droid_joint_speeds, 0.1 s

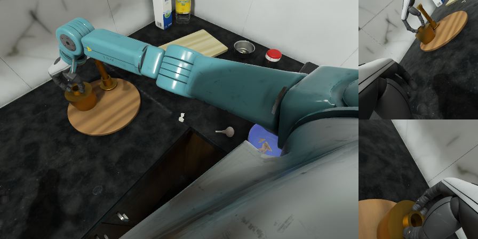R joints 71 -1 -49 44 -131 59 169, 658 -5 97, 1 0 -100, 75 67 1, 30, tips 15 24 124, 21 68 125, 4 70 125. L joints 22 79 -46 135 27 -39 47, 395 257 81, 16 -7 -98, -88 43 -18, 18, tips 17 -24 106, 17 -70 108, 6 -44 74. Torso joints 321. Base. Head -37 57. Camera 119 -42 543, 43 -32 -84, -60 -80 0

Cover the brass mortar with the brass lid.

[0.00, 0.00, 0.00, 0.00, 0.00, 0.00, 0.00, 0.67, -0.001, -0.011, 0.002, 0.000, 0.000, 0.000, 0.000, 0.000, 0.000, 0.00, 0.00, 0.00, 0.00, 0.00, 0.00, 0.00, 0.81, 0.000, 0.000, 0.000, 0.000, 0.000, 0.000, 0.000, 0.000, 0.000, 0.000, 0.000, 0.000, 0.00, 0.00, 0.00]
